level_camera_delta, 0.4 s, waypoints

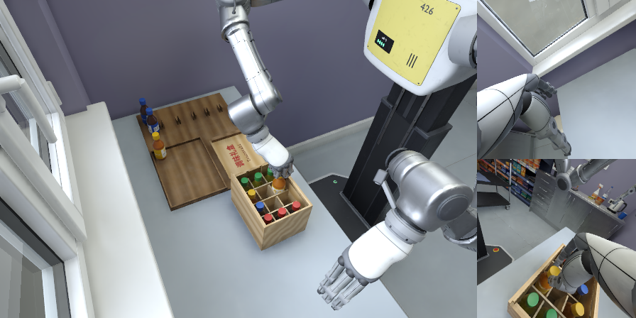R 132 785 619, 15 98 10, 67 -3 -74, 9, tips 16 33 134, 17 67 135, 7 49 68, -11 46 60. L 216 632 245, 0 100 0, 81 0 58, 104, tips 9 10 133, 25 -112 135, 7 -113 135, -11 -113 131. Base. Camera 964, 0 76 65, 100 0 0

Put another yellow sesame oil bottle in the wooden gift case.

R498543499501500499491t502516495i501485494m500500500r500499501 L500500500500500500500 B500500500
